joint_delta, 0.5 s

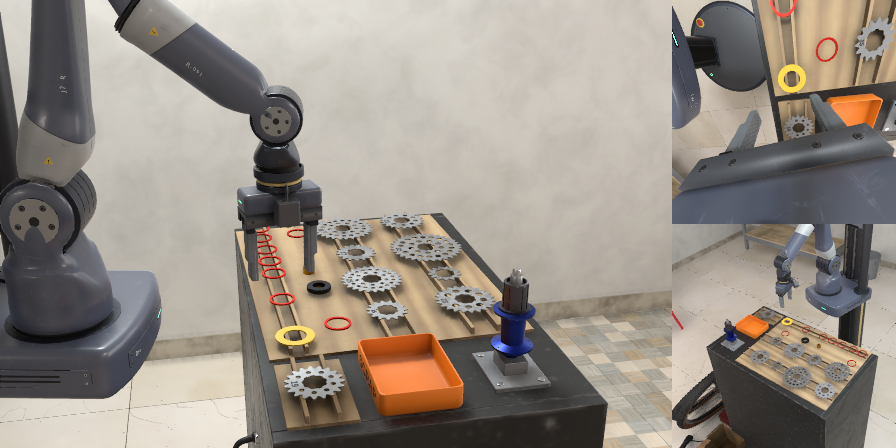R joints -3 17 111 0 52 71, 382 17 140, -1 -1 -100, 92 39 -1, 73. Torso joints 583. Base. Camera 508 -1065 624, -4 93 -36, 100 4 -1

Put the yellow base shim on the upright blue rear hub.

R473618517503362608500 B500500500
